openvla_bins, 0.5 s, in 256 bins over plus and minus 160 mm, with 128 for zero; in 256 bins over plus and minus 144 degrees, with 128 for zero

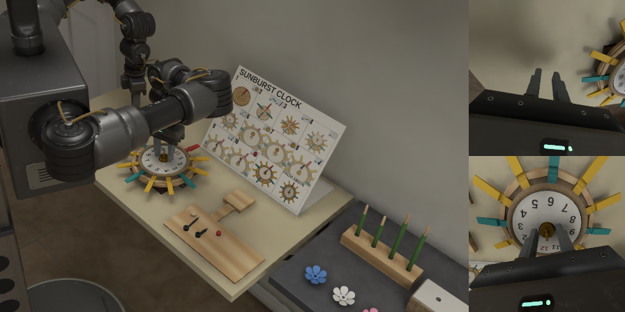R -215 -3 1665, -10 77 63, -89 -36 29, 36. L -326 -167 1802, -10 77 63, 34 62 -71, 22. Base. Camera 1138, 10 -77 -63

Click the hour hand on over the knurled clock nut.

145 124 86 130 117 119 83 128 128 128 128 128 128 52 128 128 128
